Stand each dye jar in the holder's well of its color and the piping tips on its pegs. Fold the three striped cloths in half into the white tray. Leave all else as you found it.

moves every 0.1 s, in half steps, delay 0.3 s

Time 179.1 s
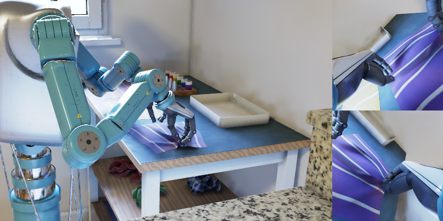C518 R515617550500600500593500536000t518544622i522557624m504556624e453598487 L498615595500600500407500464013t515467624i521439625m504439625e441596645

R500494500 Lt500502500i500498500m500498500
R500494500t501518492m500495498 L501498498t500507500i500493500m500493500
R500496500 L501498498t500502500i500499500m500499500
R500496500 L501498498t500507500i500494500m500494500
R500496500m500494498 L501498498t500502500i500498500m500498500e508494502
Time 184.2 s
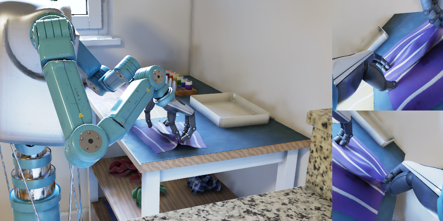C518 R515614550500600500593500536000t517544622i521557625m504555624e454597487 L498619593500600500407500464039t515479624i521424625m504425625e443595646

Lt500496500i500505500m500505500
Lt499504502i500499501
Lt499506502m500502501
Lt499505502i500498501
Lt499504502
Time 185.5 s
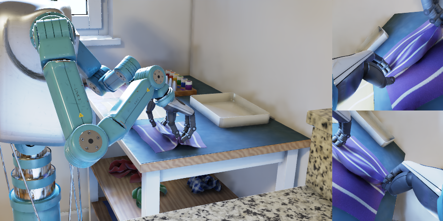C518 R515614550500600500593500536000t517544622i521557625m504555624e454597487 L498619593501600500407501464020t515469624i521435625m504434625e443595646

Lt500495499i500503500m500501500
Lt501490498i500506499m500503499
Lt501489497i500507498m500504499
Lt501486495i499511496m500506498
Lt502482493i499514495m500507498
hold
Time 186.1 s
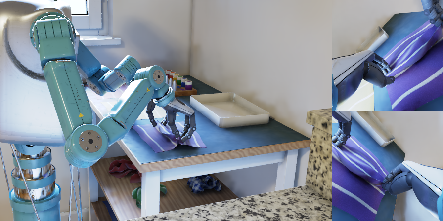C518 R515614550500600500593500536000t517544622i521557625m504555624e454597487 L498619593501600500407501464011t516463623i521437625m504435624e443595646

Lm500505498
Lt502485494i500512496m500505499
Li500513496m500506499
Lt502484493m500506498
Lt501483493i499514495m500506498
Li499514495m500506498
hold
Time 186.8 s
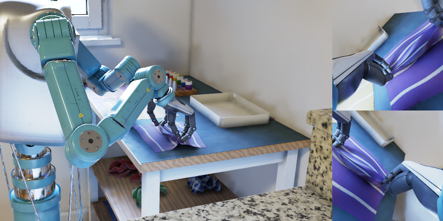C518 R515614550500600500593500536000t517544622i521557625m504555624e454597487 L498619593500600500407500464002t516458622i521441625m504441624e443595646

Lt502482492i499515494m501507497
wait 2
R500498500 L500498500
R500496500 L498492499
R500492500501500498500 L498480499501500498500
R501490498 L500470500502500494500e519482506
R501484498501500496500 L502464501502500494500e528474510
R500474500502500494500 L502460501504500495500e527474506
R501464502502500492500 L502456501504500495500e529472507
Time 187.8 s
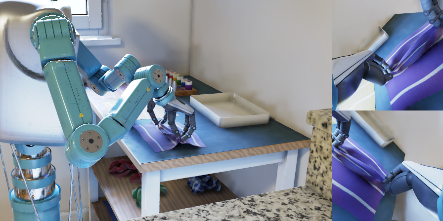C518 R515613550500600500593499536000t517544622i521557625m504555624e455597487 L498616593501600500407501464000t515457622i521442624m505442624e444594646

R503458503505500491500 L504452501503500490500e559428532
R508454507505500489500 L506452508503500489500e573396549
R512452510506500487500 L510452516505500489500e561396541
R512452514505500485500 L514452517506500487500e542418527
R516452515505500483500 L516452517506500485500e529432521
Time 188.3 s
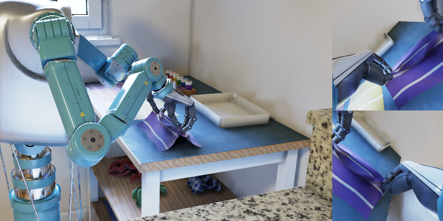C518 R516605550507600503593492536000t517544622i521557625m504555624e457596487 L499605594509600503407509465000t515457622i521442624m505442624e457579652

R519454520507500483500 L519454520506500485500e521440521
R519456527507500483500 L522456525506500485500e512452522
R524462532506500485500 L524462532504500487500e505466526
R526468539506500487500 L526468537504500487500
R528474546503502489500 L529474544503502489500
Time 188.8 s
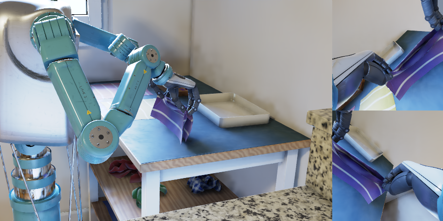C518 R520593554519598508591479535000t517544622i521557625m504555624e462595490 L503594598520598508409522465000t515457622i521442624m505442624e464563657

R529480548503502489500 L531480549505502491500
R529486550503502490500 L532486553504502493500
R528492552504502495500 L532490553502502494500
R526492552504502495500 L532492555502502494500
R526494552502502494500 L532494555502502494500
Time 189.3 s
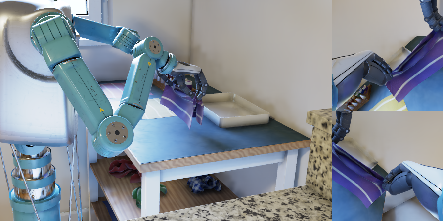C518 R528585566531594512588466533000t517544622i521557625m504555624e471596503 L511585610531594512412534468000t515457622i521442624m505442624e462556669

R526494552502502494500 L532494555502502494500e478486546
R528494552502502494500 L532494555502502494500e477484543
R528494552502502494500 L533494556502502494500e476494539
R531494551502502494500 L534494554502502494500e475504534
R535494550504502495500 L536496553502502494500
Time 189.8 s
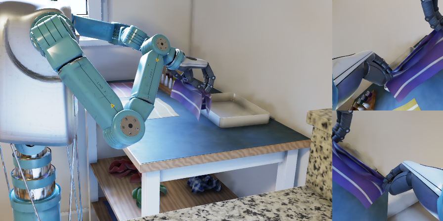C518 R535583580536593513587462530000t517544622i521557625m504555624e477595516 L520583624536592513413539470000t515457622i521442624m505442624e457553681

R538496547504502495500 L538496549502502494500
R539498545502500494500 L541496544502500494500
R542498542502500492500 L542498540502500494500
R545498537e522476517 L545500537
R547500533502500494500e529468507 L546500535502500494500
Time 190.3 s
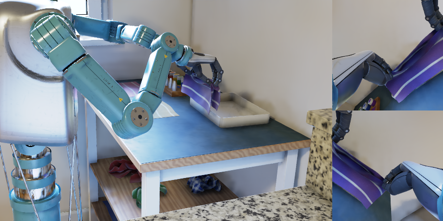C518 R545582593540591514586458528000t517544622i521557625m504555624e481592527 L530582638541590514414543472000t515457622i521442624m505442624e451553688

R548500527502500494500e525470507 L548498529502500494500
R547502524504500495500e522472509 L549502525502502494500
R547502524504500495500e525470507 L549502523
R549502523e522472511 L549502525501500496500
R549502523501500496500e517476522 L549502525500500494500
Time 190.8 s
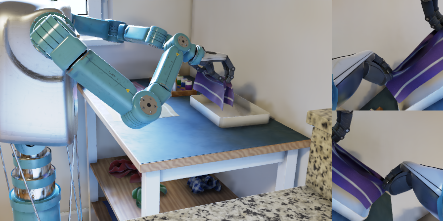C518 R557581602544589514584454528000t517544622i521557625m504555624e487585531 L542582647544588515416547473000t515457622i521442624m505442624e451553688

R549502523502500494500e511478526 L549502523500500494500
R549502523502500494500 L548502523502500494500
R548502523 L548500523
R540502518501500496500 L540502520501500496500
R533500516 L533502516501500496500
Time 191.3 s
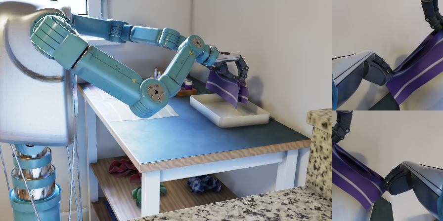C518 R570582608548587515582450527000t517544622i521557625m504555624e492578536 L555582653548586515418550473000t515457622i521442624m505442624e455553684

R522500511503500497500 L522502511
R515498506 L515500506501500498500
R508502502501500498500
hold
hold
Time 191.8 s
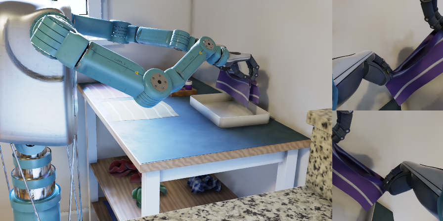C518 R579582613550585517581448526000t517544622i521557625m504555624e493574542 L564583657550585517419552474000t515457622i521442624m505442624e457553681

hold
hold
hold
hold
hold
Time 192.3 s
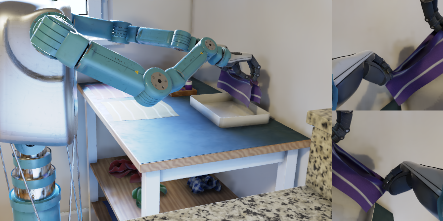C518 R580582613550585517581447526000t517544622i521557625m504555624e493574542 L565582657550585517419553474000t515457622i521442624m505442624e457553680

hold
hold
L501500502
R501500498 L501500504
L501500504e499494504
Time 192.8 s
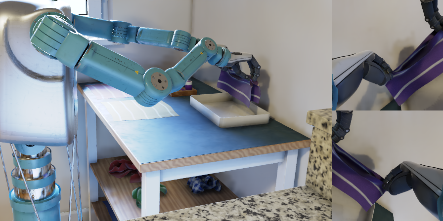C518 R580582613550585517581447526000t517544622i521557625m504555624e493574542 L565583657550585517419553474000t515457622i521442624m505442624e457553680

R501502496 L499502504e499494504
L499502504
L499500504
R499500498
hold
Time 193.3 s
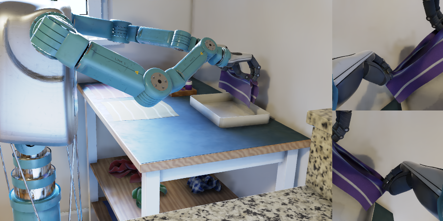C518 R580583612550585517581447526000t517544622i521557625m504555624e493574541 L565583658550585516419553474000t515457622i521442624m505442624e457552681

L499500502
hold
hold
hold
hold
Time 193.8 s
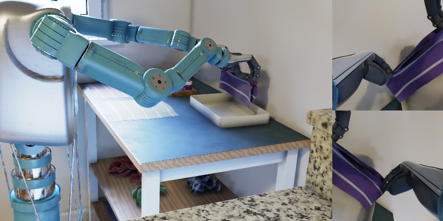C518 R580583612550585517581447526000t517544622i521557625m504555624e493574541 L565583658550585517419553474000t515457622i521442624m505442624e457552681

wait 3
R497500495 L496500499
R494500492 L491500495
R486500485499500502500 L483500487499500502500
R477500479499500504500 L477500480
R469500472499500504500 L466500473499498504500
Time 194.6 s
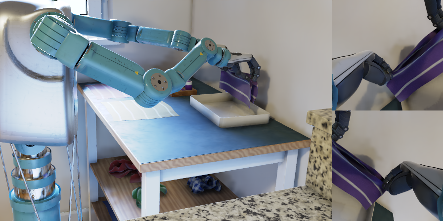C518 R579583612550585517581447526000t517544622i521557625m504556624e493575540 L564583658550585517419553474000t515457622i521442624m505442624e457552682

R460500465499500504500 L458500467499498504500
R454498459499500504500 L451500460498500506500e495498511
R451500456498500506500e492520450 L448500457498500506500e496496507
R451500456498500506500 L446500457498498506500
R449500455498500506500 L447500455498498506500
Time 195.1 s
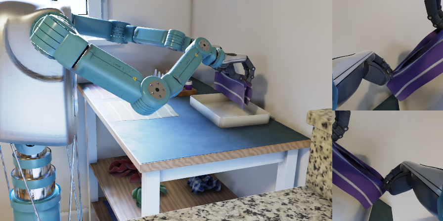C518 R571583605548586516582450527000t517544622i521557625m504556624e491581532 L556583651548586516418551473000t515457622i521442624m505442624e455553684

R449500455496500505500 L447500455498500506500
R449500455496498507500 L447500455498500506500
R447500455498498508500 L447500455498498508500e506498493
R447500453498500506500 L447502455498498508500e509498490
R447502453498500506500 L449502455498500506500e508502486
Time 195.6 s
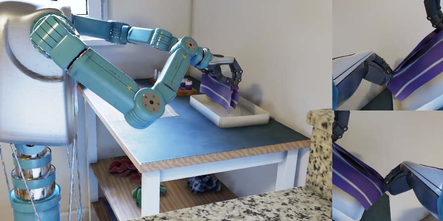C518 R558583594544589515584454528000t517544622i521557625m504556624e487585520 L542583640544589515416547472000t515457622i521442624m505442624e454554684

R449504454498500508500 L449504455498500508500e510506482
R449504454497500510500 L449504454498498508500e513506479
R451508454495498509500 L451508454498498508500
R454510453496498507500 L453510455498498508500
R454512453497498510500 L453512455498498508500
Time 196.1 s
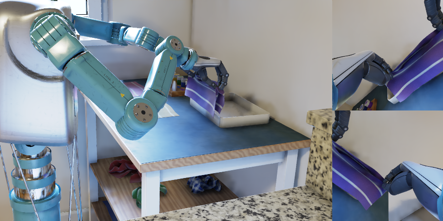C518 R544583582539591514586459530000t517544622i521557625m504556624e482588508 L527583628539591513414541470000t515457622i521442624m505442624e457555680

R455512455497498510500 L453512455497498510500
R457512456495498509500e479494452 L455514455497498510500e514510467
R459512456496500507500e477492451 L457514456497498510500
R460514459497500510500 L457514456498498508500
R462516459497498510500 L456516458497498510500
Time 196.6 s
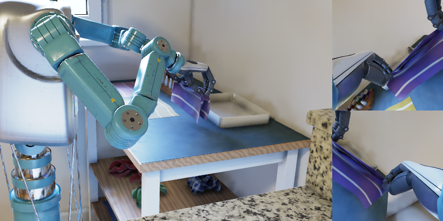C518 R531586570532594512588466533000t517544622i521557625m504556624e476589496 L515586616532594511412534468000t515457622i521442624m505442624e460559672

R465520463497498510500 L461520461497498510500e508512465
R477528472495498509500 L474528474497498510500e505510476
R490536484495500509500 L488536486497500510500
R501538496498500508500 L501540496498500508500
R510536503498500508500 L510536503498500506500
